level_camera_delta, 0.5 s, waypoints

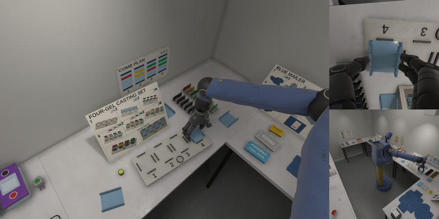R 222 941 628, 0 100 0, -83 0 -56, 77, tips 0 -49 177, 15 50 178, -15 50 178. Base. Camera 1001, 4 77 64, 100 -5 0

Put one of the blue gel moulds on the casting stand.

R501511501500500500485t500512498i500489499m500489499 B500500500
